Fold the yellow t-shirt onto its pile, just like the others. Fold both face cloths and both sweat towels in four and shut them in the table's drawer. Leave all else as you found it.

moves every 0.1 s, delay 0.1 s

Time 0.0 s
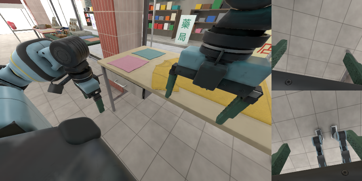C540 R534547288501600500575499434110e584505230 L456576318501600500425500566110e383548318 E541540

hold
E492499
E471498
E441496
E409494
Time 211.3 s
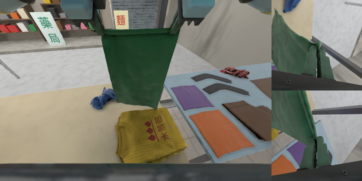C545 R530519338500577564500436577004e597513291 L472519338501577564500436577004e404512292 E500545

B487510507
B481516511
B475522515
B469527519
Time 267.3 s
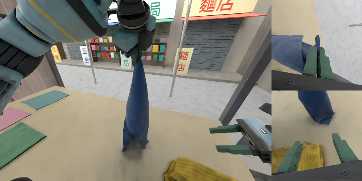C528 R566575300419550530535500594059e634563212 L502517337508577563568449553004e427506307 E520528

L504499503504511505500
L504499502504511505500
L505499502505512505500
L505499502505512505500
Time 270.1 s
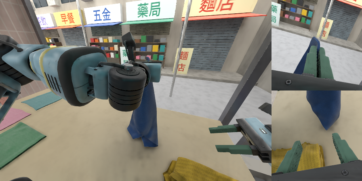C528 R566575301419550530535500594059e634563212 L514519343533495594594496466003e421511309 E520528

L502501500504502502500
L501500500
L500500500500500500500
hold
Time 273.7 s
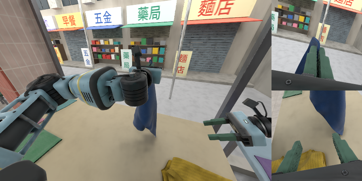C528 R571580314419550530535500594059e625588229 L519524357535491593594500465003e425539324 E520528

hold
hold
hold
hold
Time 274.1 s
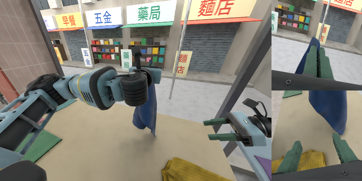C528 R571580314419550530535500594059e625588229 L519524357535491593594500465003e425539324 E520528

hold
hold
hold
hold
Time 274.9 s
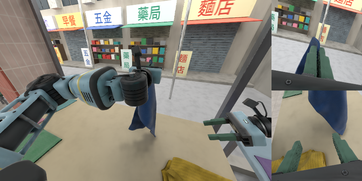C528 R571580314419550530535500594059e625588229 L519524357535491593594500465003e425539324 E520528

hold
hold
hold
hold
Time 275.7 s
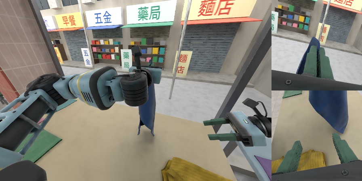C528 R571580314419550530535500594059e625588229 L519524357535491593594500465003e425539324 E520528

hold
hold
hold
hold
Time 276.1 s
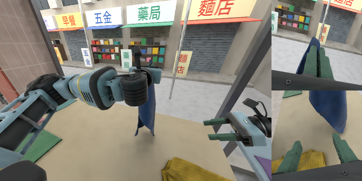C528 R571580314419550530535500594059e625588229 L519524357535491593594500465003e425539324 E520528

hold
hold
hold
hold
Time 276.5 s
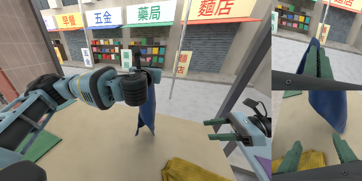C528 R571580314419550530535500594059e625588229 L519524357535491593594500465003e425539324 E520528

hold
hold
hold
hold
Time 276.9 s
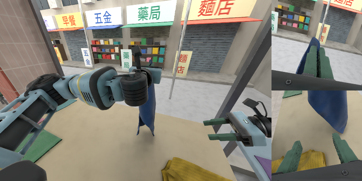C528 R571580314419550530535500594059e625588229 L519524357535491593594500465003e425539324 E520528

hold
hold
hold
hold
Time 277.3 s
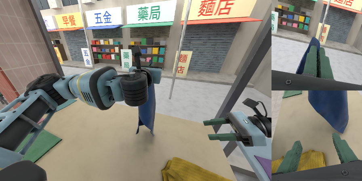C528 R571580314419550530535500594059e625588229 L519524357535491593594500465003e425539324 E520528

hold
hold
hold
hold
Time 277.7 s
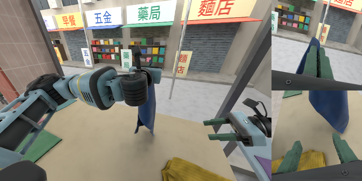C528 R571580314419550530535500594059e625588229 L519524357535491593594500465003e425539324 E520528

hold
hold
hold
hold
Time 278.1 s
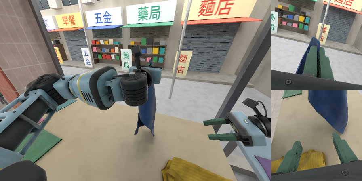C528 R571580314419550530535500594059e625588229 L519524357535491593594500465003e425539324 E520528

hold
hold
hold
hold
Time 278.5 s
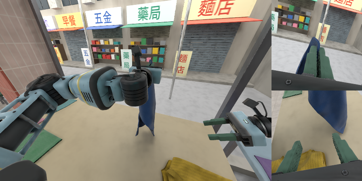C528 R571580314419550530535500594059e625588229 L519524357535491593594500465003e425539324 E520528

hold
hold
hold
hold
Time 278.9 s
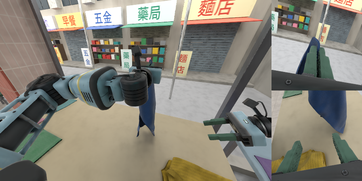C528 R571580314419550530535500594059e625588229 L519524357535491593594500465003e425539324 E520528

hold
hold
hold
hold
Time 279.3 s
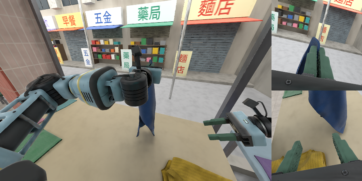C528 R571580314419550530535500594059e625588229 L519524357535491593594500465003e425539324 E520528

hold
hold
L499499499500502500500
L497499497500505500500
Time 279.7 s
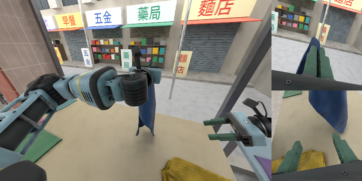C528 R571580314419550530535500594059e625588229 L519523357536491593593500464003e425539324 E520528

L495499495500508500500
L494498494500511500500
L494498494500512501500
L494499494500512501500
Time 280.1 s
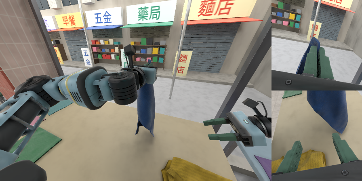C528 R571580314419550530535500594059e625588229 L517523355547492588588500453003e418540323 E520528

L494498493500512500500
L494498493500512500500
L494499493500512500500
L494499493500511500500
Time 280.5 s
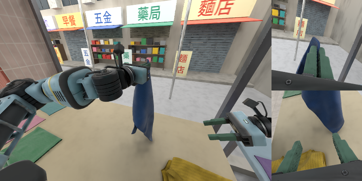C528 R571580314419550530535500594059e625588229 L514523352562492578578500438003e406542319 E520528

L494498493500511501500
L495498492500512501500
L495498492500512500500
L495499492500512500500
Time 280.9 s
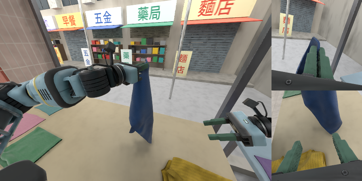C528 R571580314419550530535500594059e625588229 L512522348575493566567500425003e396543314 E520528

L495500492500512501500
L495499492500512501500
L495499492500512500500
L495498492499511500500
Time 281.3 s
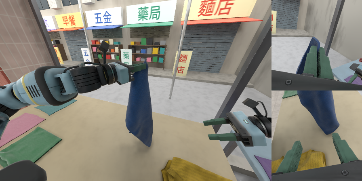C528 R571580314419550530535500594059e625588229 L509522345585494552552501415003e389543309 E520528

L495499491499511501500
L495499490500512501500
L495499490500512500500
L496499491500512500500
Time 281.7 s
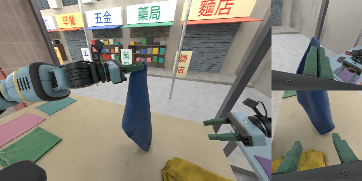C528 R571580314419550530535500594059e625588229 L507521341593495537537500407003e383541304 E520528

L497499492500510501500
L497498493500508500500
L498499494500507500500e500467486
L497499494500508501500
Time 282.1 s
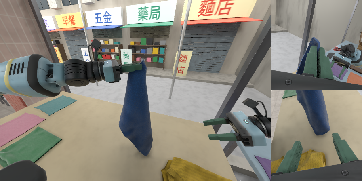C528 R571580314419550530535500594059e625588229 L505520337597494522522501403003e380526297 E520528

L496500492500510501500
L495498491500511501500e502483492
L495500491500511501500e501492496
L495499490500511501500e501496498
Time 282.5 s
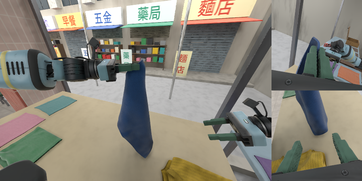C528 R571580314419550530535500594059e625588229 L503520334600496509509501400003e381519293 E520528

L494499490500512501500e500500500
L494498490500512501500e501501502
L494499490500512500500e501504504
L495499490500511500500e501506505
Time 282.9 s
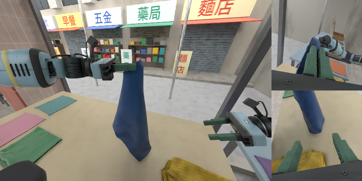C528 R571579314419550530535500594059e625588229 L500520329599497489489501401003e381519293 E520528

L495498490500511500500e501507506
L495498490500512501500e502507507
L494498490500512501500e503506507
L494499490500512500500e504505507
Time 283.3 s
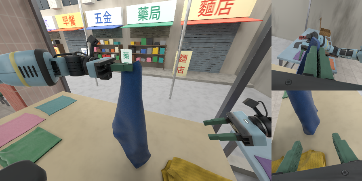C528 R571580314419550530535500594059e625588229 L498519325597499474474500403003e381521295 E520528

L495497489500512500500e504505507
L495499489500511501500e504507508
L494499490500511500500e505508509
L495498491500510500500e504506507
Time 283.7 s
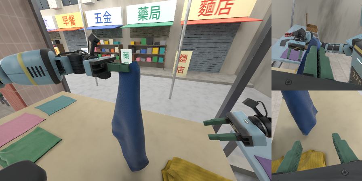C528 R571579314419550530535500594059e625588229 L495519320590499456456500410003e383524299 E520528

L497500494500508500500e505503506
L498499496500505500500e502502503
L499500498500502500500
hold
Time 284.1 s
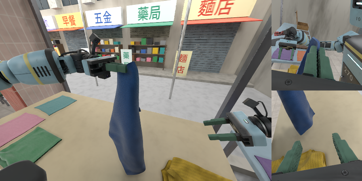C528 R571579314419550530535500594059e625588229 L494518318586500449449500414003e385526301 E520528

hold
hold
hold
E497511
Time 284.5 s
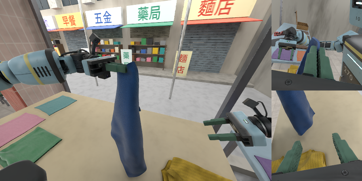C528 R571580314419550530535500594059e625588229 L494518318586500449449500414003e385526301 E520528

E489533
E481553
E480556
E486539
